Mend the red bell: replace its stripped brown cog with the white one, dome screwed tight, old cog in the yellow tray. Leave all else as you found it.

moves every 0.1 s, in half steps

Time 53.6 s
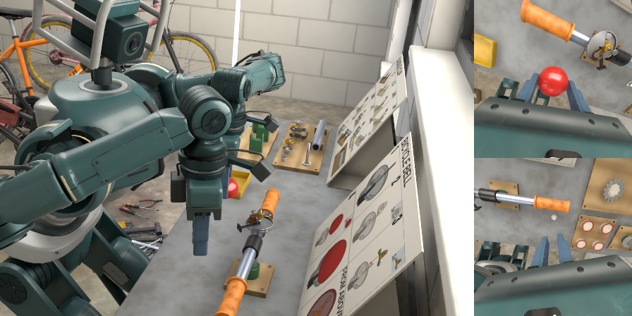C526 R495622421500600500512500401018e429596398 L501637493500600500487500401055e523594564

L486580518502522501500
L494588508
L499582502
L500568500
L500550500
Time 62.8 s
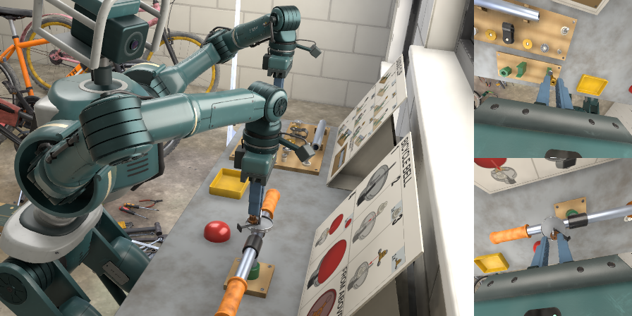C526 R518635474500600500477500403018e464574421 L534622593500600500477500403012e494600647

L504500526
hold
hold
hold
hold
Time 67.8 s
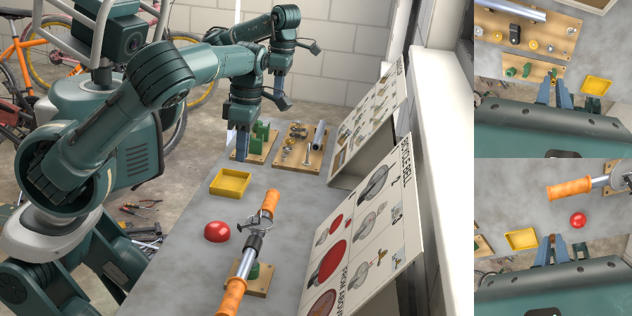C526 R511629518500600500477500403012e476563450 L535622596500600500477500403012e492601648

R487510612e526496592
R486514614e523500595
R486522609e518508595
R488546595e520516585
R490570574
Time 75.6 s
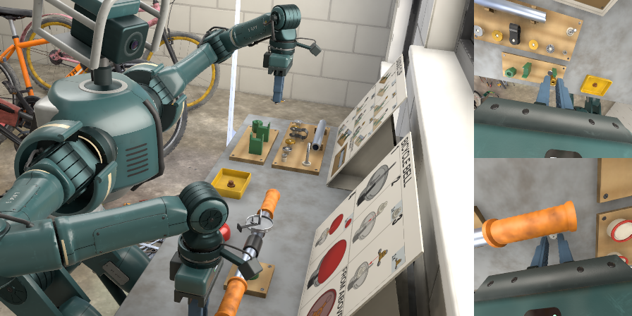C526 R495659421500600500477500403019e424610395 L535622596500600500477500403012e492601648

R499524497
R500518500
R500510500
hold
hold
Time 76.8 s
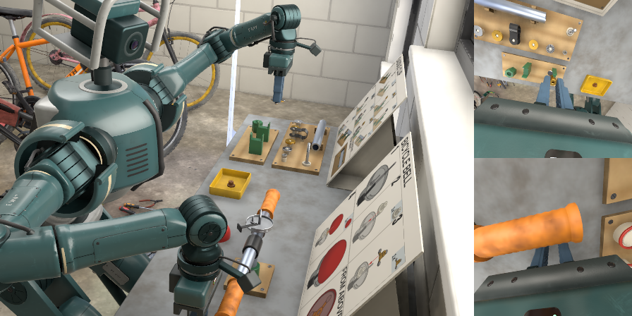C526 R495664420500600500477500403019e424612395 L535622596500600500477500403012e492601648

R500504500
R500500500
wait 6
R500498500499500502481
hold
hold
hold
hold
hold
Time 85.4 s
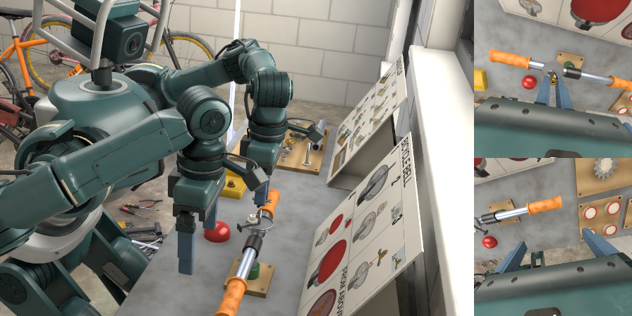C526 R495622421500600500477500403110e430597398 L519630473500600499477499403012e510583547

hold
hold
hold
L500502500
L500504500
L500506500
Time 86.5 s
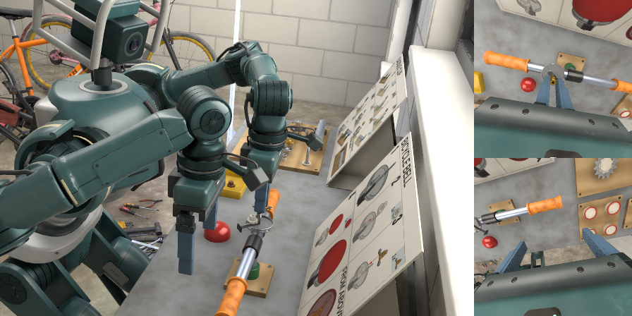C526 R495622421500600500477500403110e430597398 L520633473500600499477499403012e511584548

L500506500
L500508500
L500506500
L500506500
L500506500
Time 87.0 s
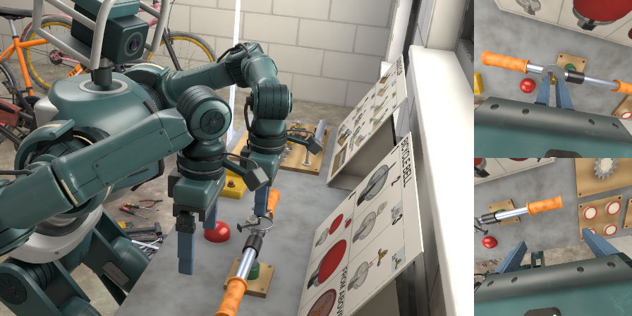C526 R495622421500600500477500403110e430597398 L520635473500600499477499403012e512585548

L500506500501500498500
L500506500
L500506500
L500506500
hold
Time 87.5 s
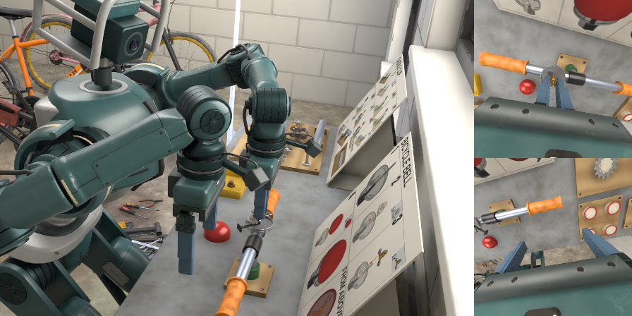C526 R495622421500600500477500403110e430597398 L520637473500600500477500403012e512585548

hold
L500502500500500500510
hold
hold
hold
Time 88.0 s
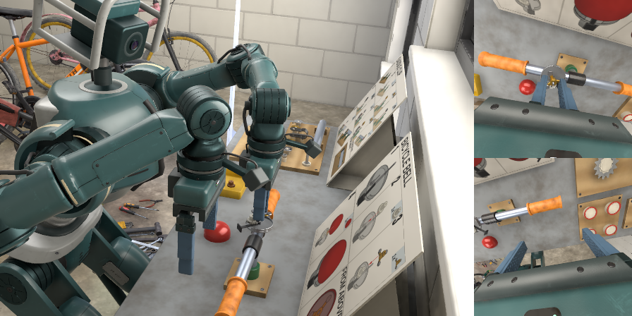C526 R495622421500600500477500403110e430597398 L520637473500600500477500403022e512585548

L500496500500500500518
L500478500e490486498
L497460503500500500540
R498500499 L480456522500500500532
L461466544
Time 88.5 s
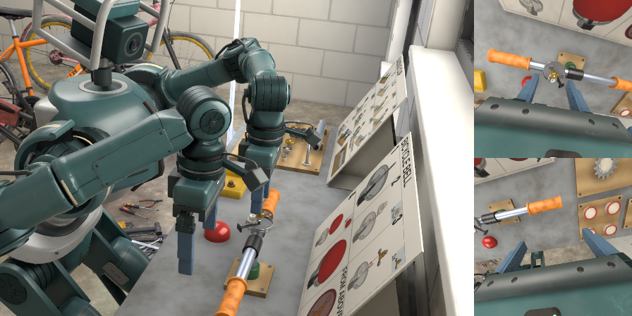C526 R494622421500600500477500403110e429598398 L518630474501600500477500403058e511582549

L444490565
L433516576
L433542576
L441560566502498501500e515494552
L461578546e516508529
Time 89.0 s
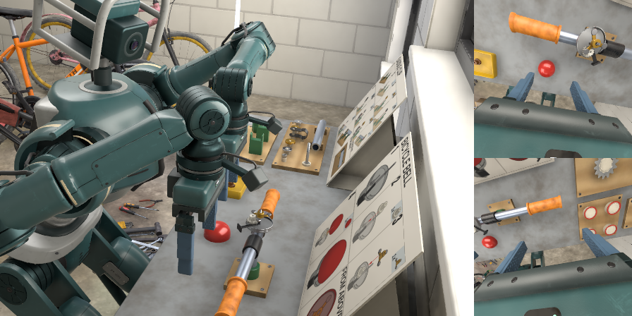C526 R494622421500600500477500403110e429598398 L502636492501600499477500403072e515577567

L480584526e516520509
L492572509e514524497
L497552501e509520493
L500528500
hold
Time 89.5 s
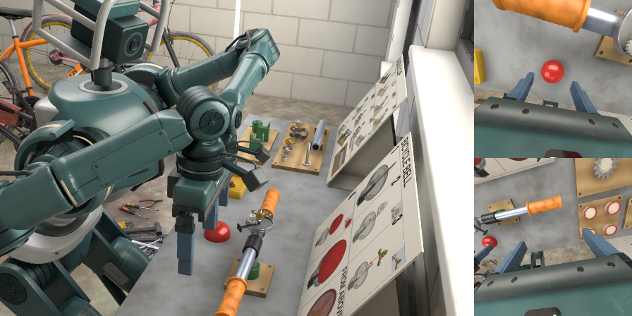C526 R494622421500600500477500403110e429598398 L499652496501600500477500403072e518581567

hold
hold
L501518498
L501538498
L500546500
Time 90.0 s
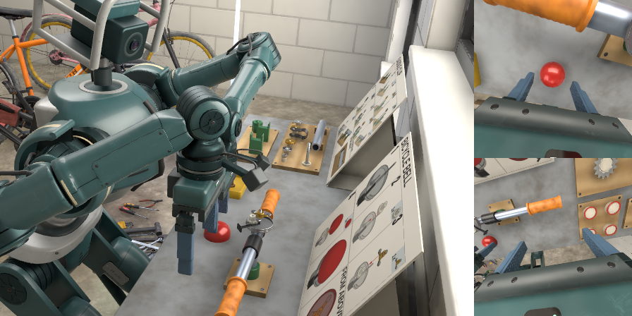C526 R494622421500600500477500403110e429598398 L499657496500600500477500403072e518583566

L500542500
L500532500
L500524500
hold
L500504500
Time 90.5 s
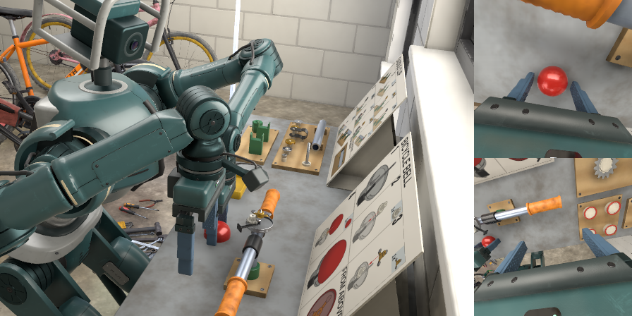C526 R494622421500600500477500403110e429598398 L499664496500600500477500403072e520586565

hold
L500500500500502500473
hold
hold
hold
hold
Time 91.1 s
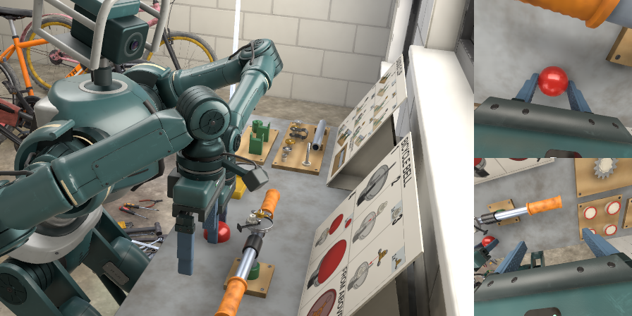C526 R494622421500600500477500403110e429598398 L499664496500600500476500403056e520586565

hold
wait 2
L500486500
L500468500
L500448500e491474511
L500436500e488470512
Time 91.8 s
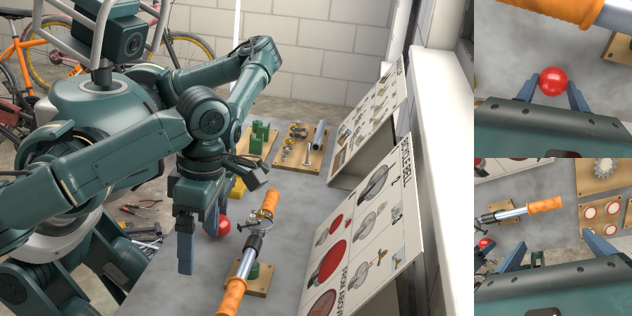C526 R494622421500600500477500403110e429598398 L499658496500600500476500403055e519584566

L500418500e485466515
L502408496501498503500e482466512
L509408489501490503500
L517418481500478500500
L517446481500452500500
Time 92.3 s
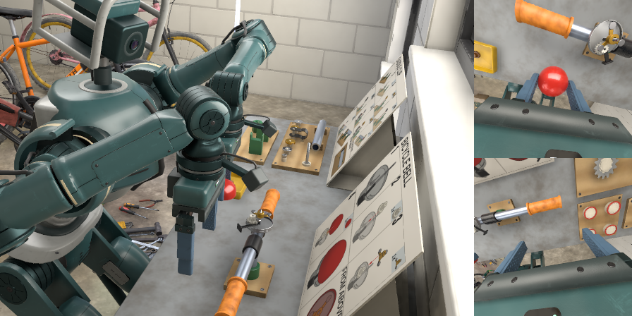C526 R494622421500600500477500403110e429598398 L501635493500600500484500401055e514575568

L511474485500424500500
L509488489500410500500e473470493
L511490489498406499500e470468494
L511490489498406499500e471472492
L512490488500408500500e472476488
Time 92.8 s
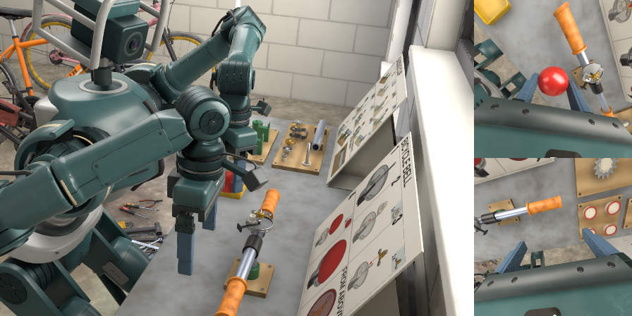C526 R494622421500600500477500403110e429598398 L504630490500600500558500419055e507568565

L513490486500408500500e471476486
L511492485500406500500
L511494485498406499500
L513494486498408499500
L515494485500408500500e467484480
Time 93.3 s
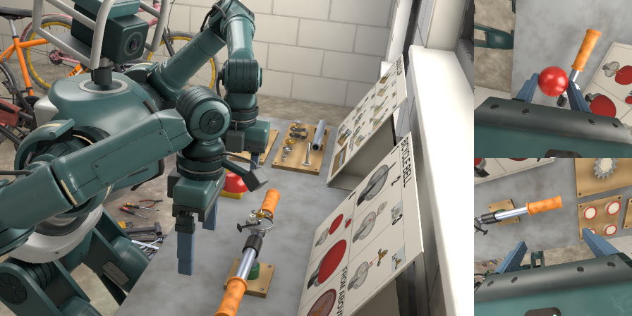C526 R494622421500600500477500403110e429598398 L507629486500600500600500491055e500563561

L513494484500406500500e467484475
L514494482498406499500e469488476
L516496483498408499500e470490474
L516496483500408500500e478498475
L514494482500406500500e493506480
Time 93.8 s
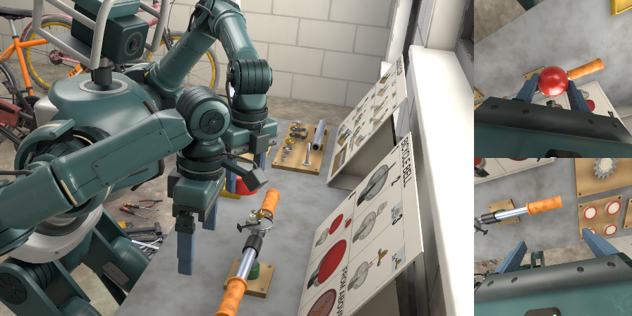C526 R494622421500600500477500403110e429598398 L511627482500600500573500569055e493560554

L513496484499406502500e507514483
L516498483497406501500e513518486
L516496483500408500500e514518487
L513496484500408500500e508516482
L513498484500408500500e507514483
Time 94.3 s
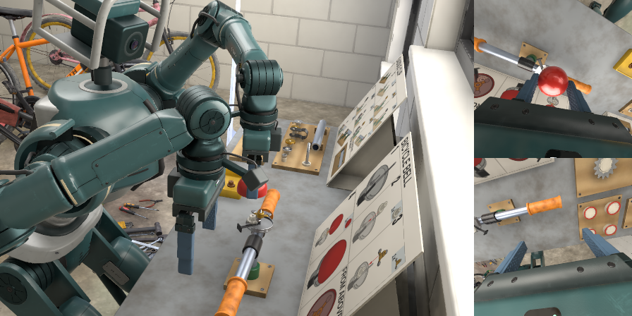C526 R494622421500600500477500403110e429598398 L515626477500600500496500600055e495564550

L513500486500412500500e511518485
L512500488500418500500e507514488
L509502489498424499500e507514490
L507502490498432499500e504510491
L505506493499442502500e509512493
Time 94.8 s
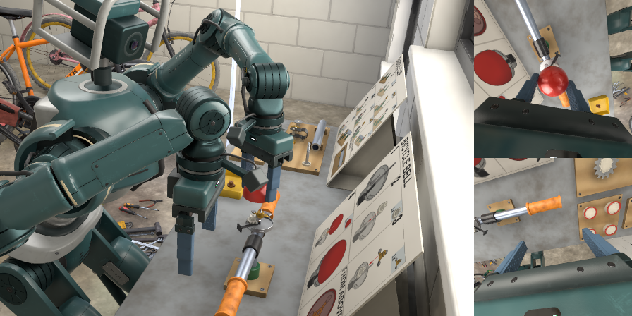C526 R494622421500600500477500403110e429598398 L518626474501600500430500572055e497568547

L508520492499462502500e514516493
L508534492500482500500
L505538493
L503534497
L502528501
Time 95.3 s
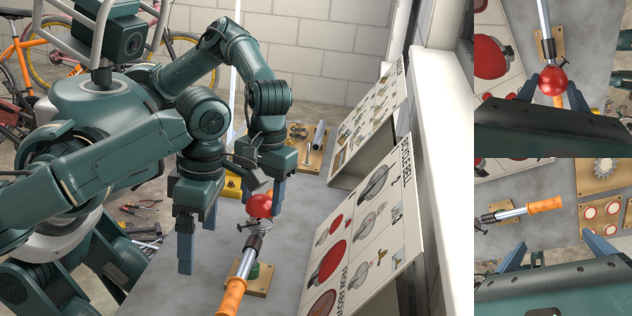C526 R494622421500600500477500403110e429598398 L520634473500600500419500558055e499572545

L500520500
L500510500
hold
L500500500
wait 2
L500502500
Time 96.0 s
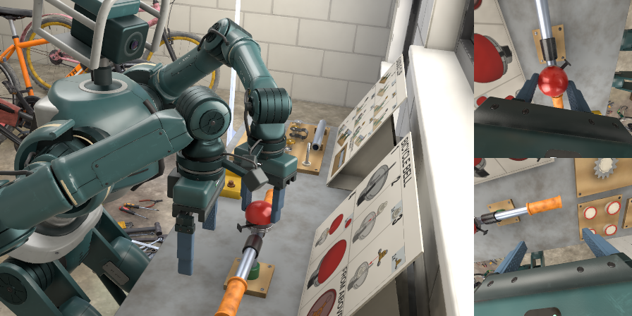C526 R494622421500600500477500403110e429598398 L520637473500600500419500558055e500572545

L499504502
L499506502
L500506500e509506504
L500506500e514510504
L500506500e512510503
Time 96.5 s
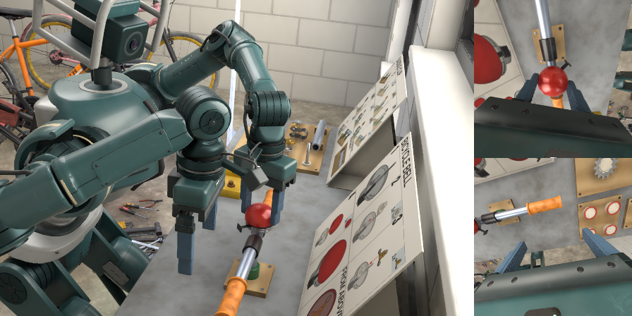C526 R494622421500600500477500403110e429597398 L520638473500600500419500558055e502573545

L500506500
L500504500
L500506500
hold
L500500500
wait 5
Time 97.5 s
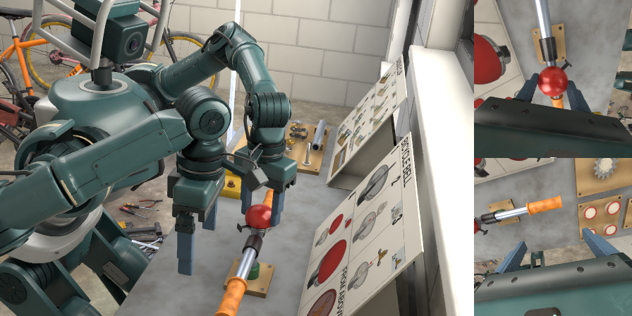C526 R494622421500600500477500403110e429598398 L520639473500600500419500558055e503574546

L500500500500522500500
L500500500500550500500
L500500500500580500500
L500500500500600500500
L500500500500610500500
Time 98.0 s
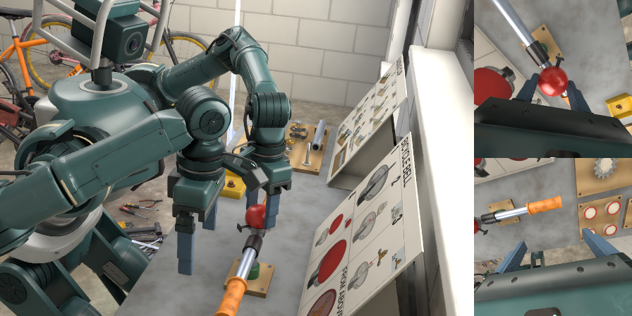C526 R494622421500600500477500403110e429598398 L520639473500600500459500591055e506577547

L500500500501614498500
L499502502501614498500
L499502502503614499500
L499502502503614499500
L499502502503614499500
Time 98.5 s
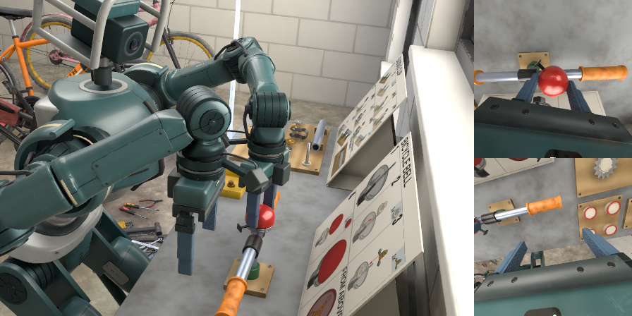C526 R494622421500600500477500403110e429598398 L520639473500600499558501582055e511583548

L499502502503614499500
L499502502503614499500e508514497
L499502502503614499500
L499502502503614497500
L499502502502614496500
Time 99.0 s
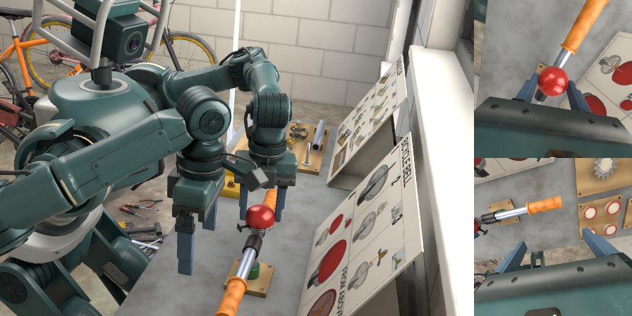C526 R494622421500600500477500403110e429597398 L520639473499600500600501492055e514588548

L499502502501612498500
L499502502501612498500
L499502502501614498500
L499504502501614498500
L499504502501614498500
